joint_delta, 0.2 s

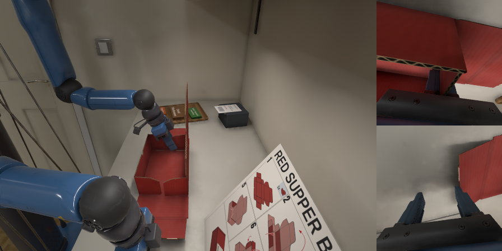R joints 12 13 85 11 -90 -15, 550 -274 37, 19 15 -97, -8 99 14, 64. L joints -10 1 95 -6 -72 16, 528 156 21, 42 3 -91, -8 100 0, 6. Torso joints 803. Base. Camera 657 -509 518, -9 86 -51, 100 10 -1

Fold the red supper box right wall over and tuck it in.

R524506493594478496501 L502495488500522500494 B500500500
